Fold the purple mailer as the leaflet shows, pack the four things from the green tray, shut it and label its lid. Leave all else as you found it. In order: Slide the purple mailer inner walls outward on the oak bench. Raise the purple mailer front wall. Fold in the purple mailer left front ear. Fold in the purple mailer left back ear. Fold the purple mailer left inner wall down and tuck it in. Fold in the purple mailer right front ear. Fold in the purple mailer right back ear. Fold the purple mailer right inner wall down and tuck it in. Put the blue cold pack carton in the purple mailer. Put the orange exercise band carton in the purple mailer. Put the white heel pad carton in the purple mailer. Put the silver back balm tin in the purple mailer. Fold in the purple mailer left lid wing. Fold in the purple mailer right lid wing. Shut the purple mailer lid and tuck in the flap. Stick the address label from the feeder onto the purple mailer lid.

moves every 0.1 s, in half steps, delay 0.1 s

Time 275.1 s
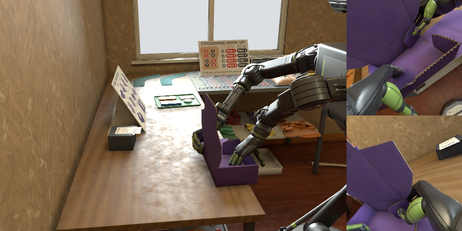C521 R534660571511534407401500489012t516527623i521554625m504554624r487553622l472552610e600604660 L572665541519598501598481506096t515513623i521395624m504393625r487393621l472396602e598572478

R500498513t500476500i500528501m500525501r500526500l500529500
R499500517t500467499i500527501m500530501r500529500l500534499
R497498524t500469497i500520500l500524498
R497496528t500490500m500512500r500513499l501511498
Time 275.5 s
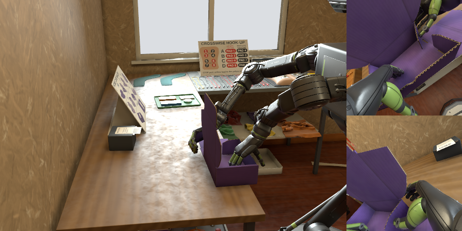C521 R534660574511534407401500489071t516498624i521583626m504584625r487582622l472586610e601603661 L572665541519598501598481506096t515513623i521395624m504394626r487393621l472396602e598572478

R497494530t500504501m500504500l501504499
R497494530t500512502i500502500
R497496530t500510501
R507494546502506499500
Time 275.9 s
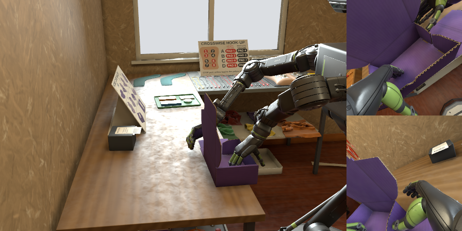C521 R533659581511534407401500489077t515499624i521591625m504590625r487591621l473592608e601600663 L572665541519598501598481506096t515513623i521395624m504394626r487393621l472396602e598572478

R521486577508518499500e548480562 Lm500499501
R537484593511526501500e575482581
R556486587511526501500
R570494566508522499500
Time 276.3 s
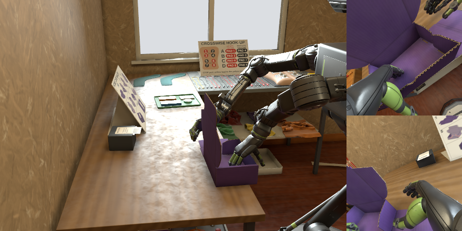C521 R538657598498539408400500503073t515502625i521591625m504590625r487591621l473592608e611597675 L572665541519598501598481506096t515513623i521395624m504394625r487393621l472396602e598572478

R579500543506520500500e598508554
R588504530504516501500e591508542
R590504525504514501500e581494535
R590504525504516499500e566476529
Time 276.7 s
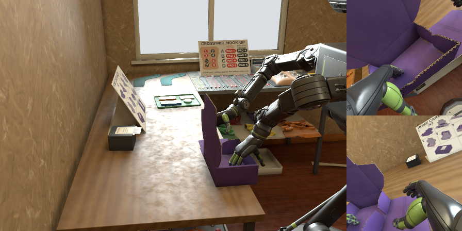C521 R555657608485543411401500517073t515502625i521591625m504590625r487591621l473592608e632598688 L573665541519598501598481506096t515513623i521395624m504393625r487393621l472396602e598572478

R594506524504516499500
R597512527504516501500
R589532528504512501500
R572554527502508499500 Lm501500501
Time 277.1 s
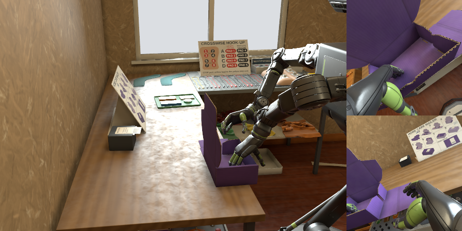C521 R575660615474546415404499529073t516502625i521591625m504590625r487591621l473592608e645591693 L573665541519598501598481506096t515513623i521395624m504393625r487393621l472396602e598572478

R544576517
R515588506
R476576491 Lm500501501
R443550481
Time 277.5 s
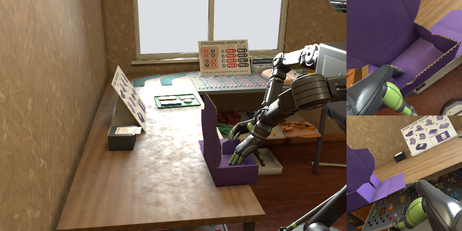C521 R582676618472546416405500531073t515502625i521591625m504590625r487591621l473592608e646597692 L573665541519598501598481506096t515513623i521395624m504393625r487393621l472396602e598572478

R445522480502502499500 Lm500501501
hold
Lm501501501
Rm501504500
